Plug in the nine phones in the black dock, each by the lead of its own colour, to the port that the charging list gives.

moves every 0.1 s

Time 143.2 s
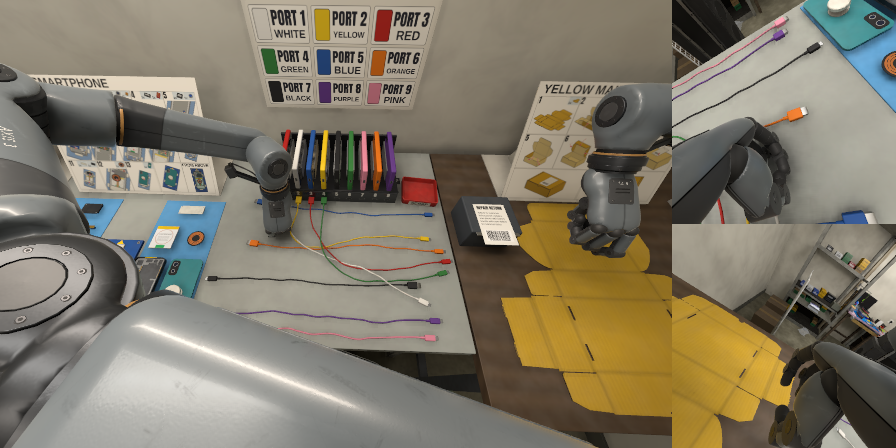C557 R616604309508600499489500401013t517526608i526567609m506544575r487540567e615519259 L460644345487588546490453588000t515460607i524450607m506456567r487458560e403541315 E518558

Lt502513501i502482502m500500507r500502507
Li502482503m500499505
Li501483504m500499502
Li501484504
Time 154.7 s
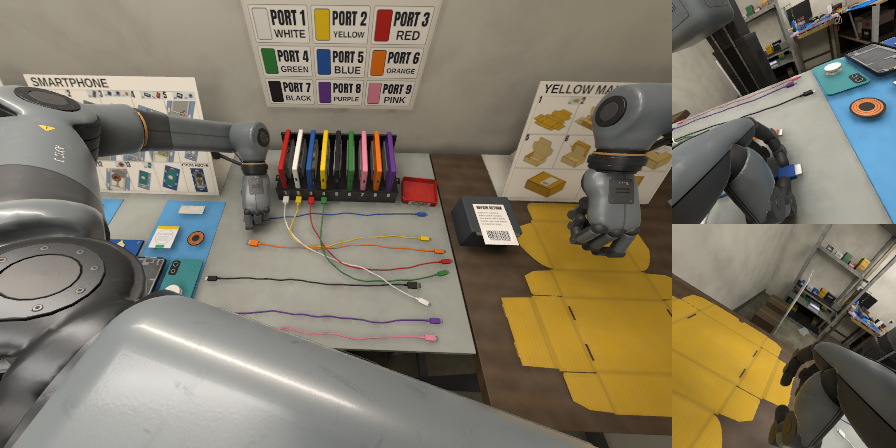C557 R616604309508600499489500401013t517526608i526567609m506544575r487540567e615519259 L443646346480598491473503596004t518469607i525442609m506456568r487460560e408552319 E518558

L500497499t502482492i499516490m500500497r500499498
L501491499500501500500m500500497
L503481499500505500500r500499499
L506472498500510500500t502487495i499513493m500499498r500499498
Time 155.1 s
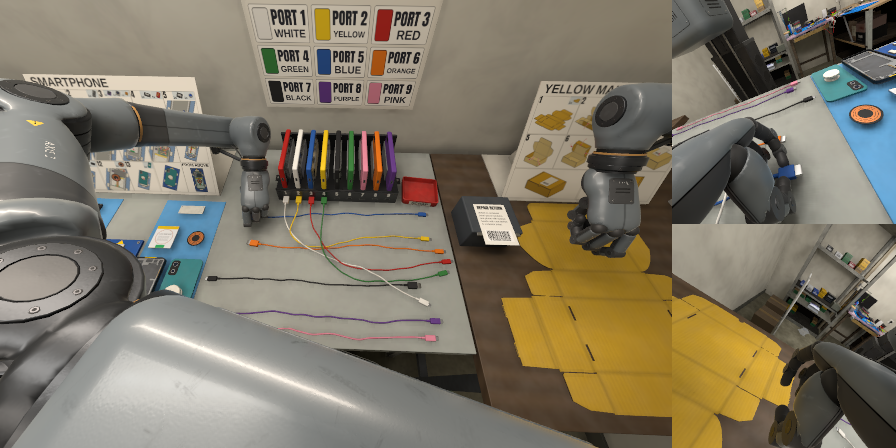C557 R616604309508600499489500401013t517526608i526567609m506544575r487540567e615519258 L444640345480598493478503598003t517468607i525442609m506456564r487459558e407550318 E518558

Re500500500 L512467496500516500500t502491496i499509495m500499498e503481503
L517467495499521500500t502490496i499510495r500499499
L522470494499524500500t502488495i499512493r500499500
L527474493500524500500t503486494i499514492m500500501
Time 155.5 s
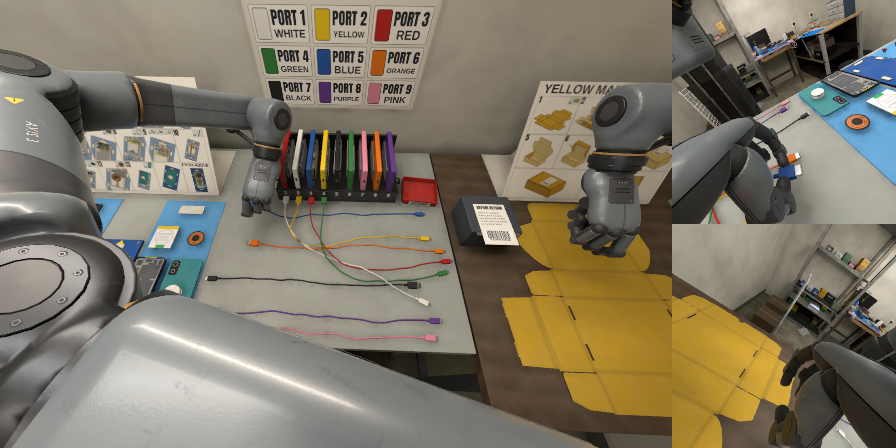C557 R616604309508600499489500401013t517526608i526567609m506544575r487540567e615519259 L452627344479598499511503599004t517468608i525442609m506455562r486457556e409543319 E518558

L530478493500524500500t502487494i499513492
L532482493500524500500t502489495i499511494
L535486493500524500500t502490495i499510494
L536489493500523500500
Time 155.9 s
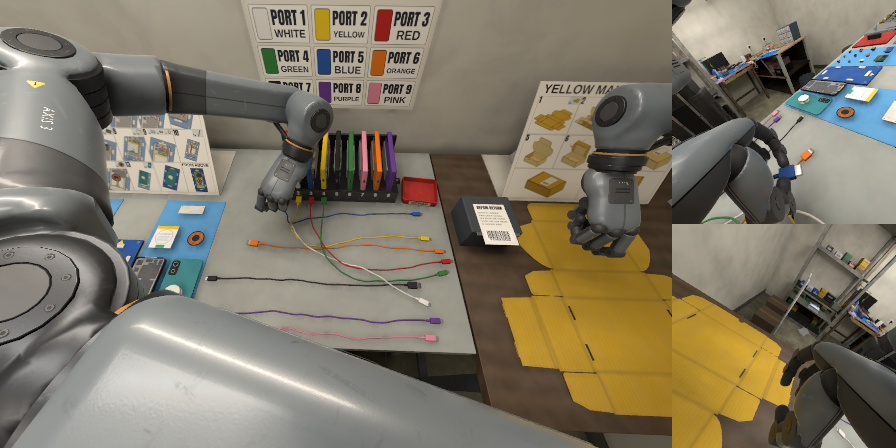C557 R616604309509600499489500401013t517526608i526567609m506544575r487540567e615519259 L466619341480598507545502589004t517468608i525442610m506455564r486457556e418540324 E518558

L537494494500523500500
L537498496500524500500t502488495i499512493
L537503497500524500500t502489495i499511493e538496512
L536508499500524500500t502491496i499509495e541491510
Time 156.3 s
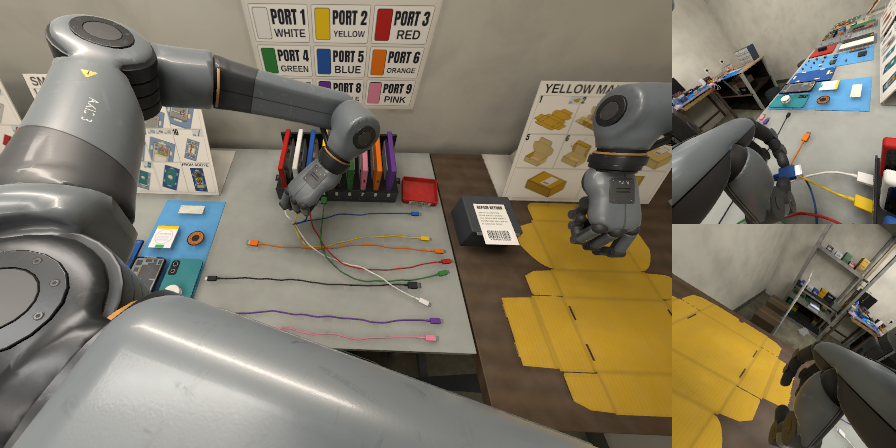C557 R616604309509600499489500401013t517526608i526567609m506544575r487540567e615518258 L482619339484598514574502567004t517468608i525442610m506455564r486457556e433539330 E518558

L534514500500524500500e541498508
L531519502500524500500t502490496i499510494e535504505
L526525503500524499500
L522528505501522499500t503488495i499512493
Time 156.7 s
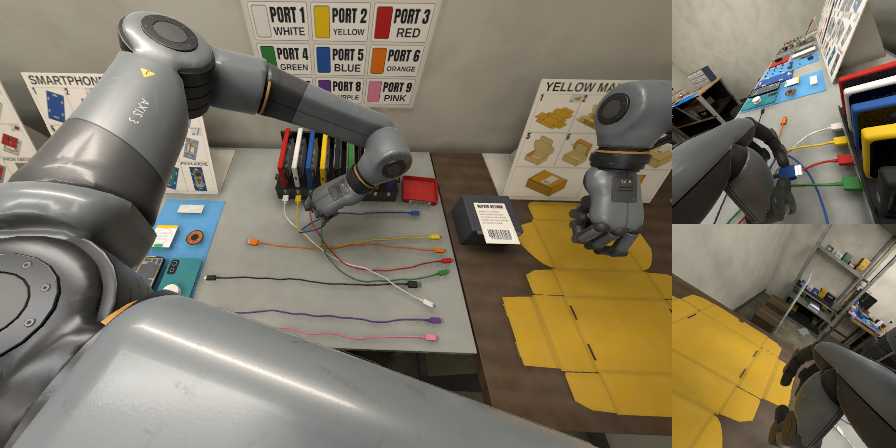C557 R616603309508600499489500401013t517526608i526567609m506544575r487540567e615518258 L495628341490598518593503537004t517468608i525442610m506455564r486457556e449540333 E518558

L517530507501519499500t503486494i499514492
L512531510500514499500t503484492i499515490
L507525512500507500500t504482491i499517489
L504518514501503500500t504481490i499518488
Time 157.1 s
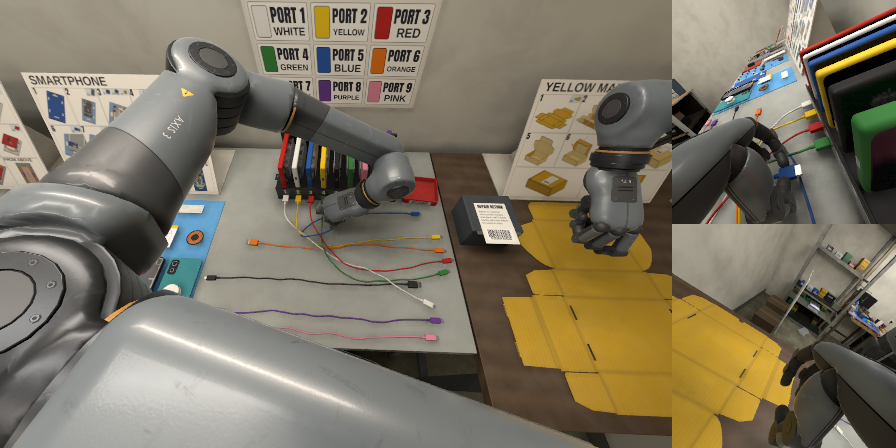C557 R616603309508600499489500401013t517526608i526567609m506544575r487540567e615518258 L500639345493598520598503520003t517468608i525442610m506455564r486457556e458546333 E518558

L502511512
L501505508500500499500t503485492i499515490m500500499
L500501504t502489495i499511494r500499499
Lt502491496i499509495r500500499
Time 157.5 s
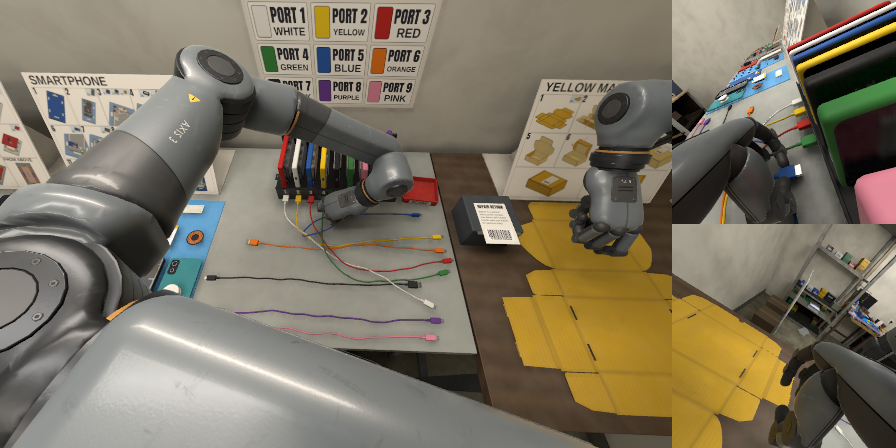C557 R616603309508600499489500401013t517526608i526567609m506544575r487540567e615518258 L501642348494598520598502520004t517468608i525442610m506455563r486457556e459548333 E518558

hold
hold
hold
hold
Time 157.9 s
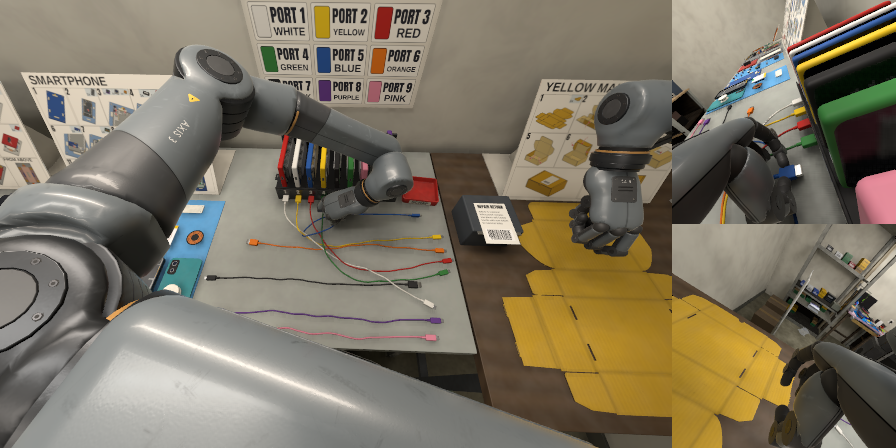C557 R616603309508600499489500401013t517526608i526567609m506544575r487540567e615518258 L501642348494598520598502520004t517468608i525442610m506455563r486457555e459548333 E518558

hold
hold
hold
hold
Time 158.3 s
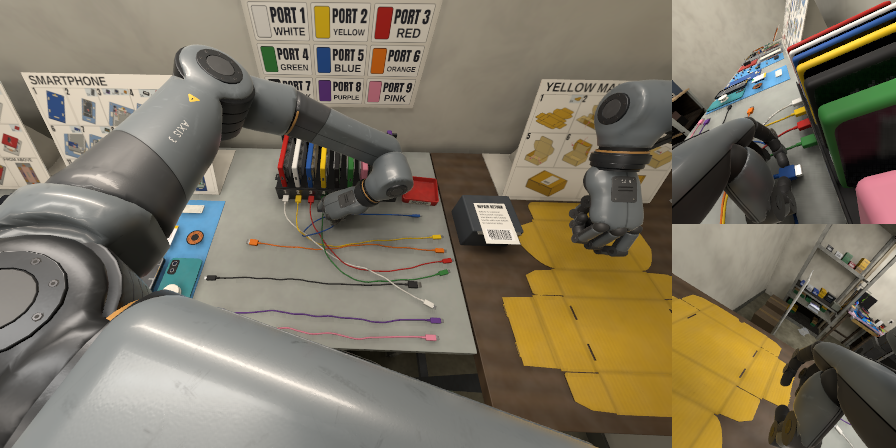C557 R616603309508600499489500401013t517526608i526567609m506544575r487540567e615518258 L501642348494598520598502520004t517468608i525442610m506455563r486457555e459548333 E518558

hold
hold
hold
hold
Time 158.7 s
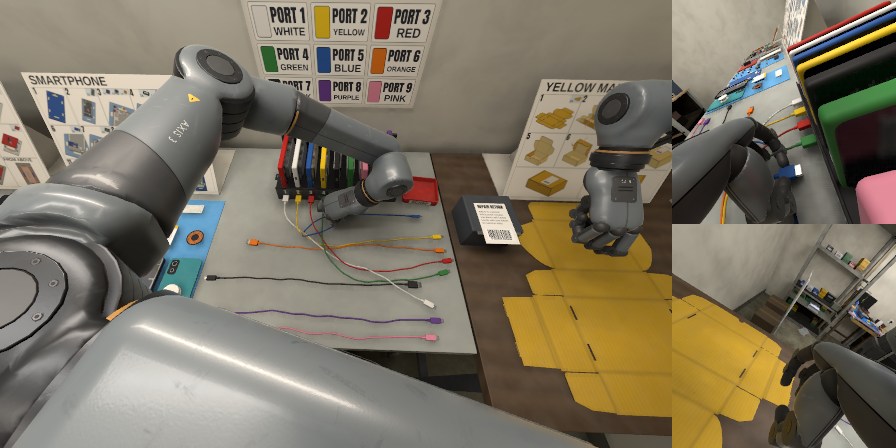C557 R616603309508600499489500401013t517526608i526567609m506544575r487540567e615518258 L501642348494598520598502520004t517468608i525442610m506455563r486457555e459548333 E518558

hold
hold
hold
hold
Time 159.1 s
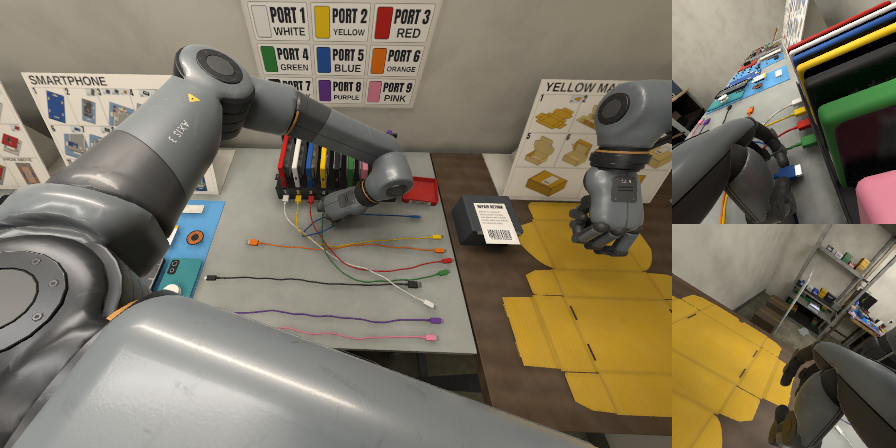C557 R616603309508600499489500401013t517526608i526567609m506544575r487540567e615518258 L501642348494598520598502520004t517468608i525442610m506455563r486457555e459548333 E518558

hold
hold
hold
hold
